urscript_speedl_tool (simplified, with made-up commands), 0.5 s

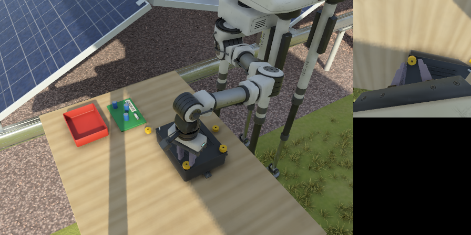R 29 800 621, 0 100 -1, -81 0 58, 32. Base. Camera 914, 0 70 71, 100 0 0

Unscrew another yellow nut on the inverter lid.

speedl(in_tool([-0.002, 0.001, 0.050, 0.00, 0.00, 0.06]), a=5)
rq_move(181)
set_base([0.000, 0.000, 0.000])
